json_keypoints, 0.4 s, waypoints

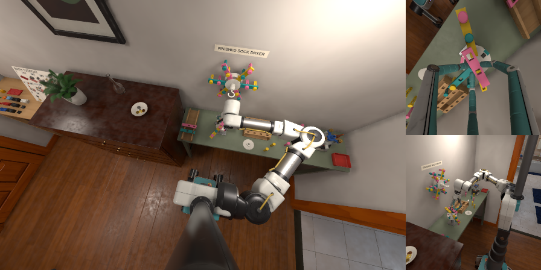R 513 -52 976, 19 2 -98, 95 24 19, 24, tips 0 -17 198, 20 13 200, -14 5 197. Base. Camera 63 6 1854, 35 8 -93, 21 -98 0
{"arm": {"points": [490.8, -54.5, 1093.4, 492.5, -57.4, 971.5, 534.2, -46.7, 979.7], "thumb": [0.0, -16.8, 198.2], "index": [19.9, 13.0, 199.8], "middle": [-13.7, 4.7, 197.4]}, "base": [0.0, 0.0, 0.000]}

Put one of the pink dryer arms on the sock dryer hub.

{"arm": {"points": [451.4, -114.9, 1075.8, 452.0, -100.9, 955.7, 471.5, -78.7, 962.2], "thumb": [0.0, -14.3, 197.2], "index": [10.0, 5.0, 196.7], "middle": [-9.5, 7.4, 196.3]}}
